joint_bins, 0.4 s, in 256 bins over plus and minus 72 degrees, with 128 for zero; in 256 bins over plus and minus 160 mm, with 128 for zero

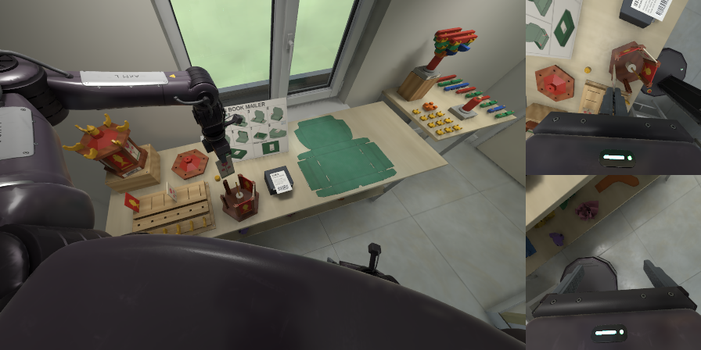R joints -60 5 10 133 -18 -52 17, 230 -260 139, 34 0 -94, 0 -100 0, 110. L joints 101 50 -114 102 -73 4 -84, 472 247 291, 0 0 -100, -72 -70 0, 2. Torso joints 834. Base. Camera 120 15 822, 51 11 -85, 22 -98 0

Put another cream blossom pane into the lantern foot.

128 128 128 128 128 128 128 255 124 124 127 125 132 126 123 0 128 128 128 128
